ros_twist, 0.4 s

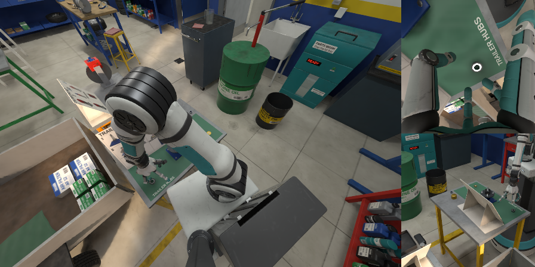R 358 267 101, 0 0 -100, -25 97 0, 68, tips 0 -50 147, 111 -36 131, 23 31 141, -22 30 139, -111 -36 131. Base. Camera 1 152 894, 47 -29 -84, -52 -85 0

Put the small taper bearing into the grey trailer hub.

twist: {linear: {x: -0.037, y: 0.072, z: -0.127}, angular: {x: 0.00, y: 0.00, z: 0.00}}
gripper: {position: 0.050}
thumb: {thumb_x: 0.000, thumb_y: 0.033, thumb_z: -0.030}
index: {index_x: 0.000, index_y: 0.000, index_z: 0.000}
middle: {middle_x: -0.004, middle_y: -0.005, middle_z: -0.007}
ring: {ring_x: 0.003, ring_y: -0.003, ring_z: -0.005}
little: {little_x: 0.000, little_y: 0.000, little_z: 0.000}
cmd_vel: {linear: {x: 0.000, y: 0.000}, angular: {z: 0.000}}
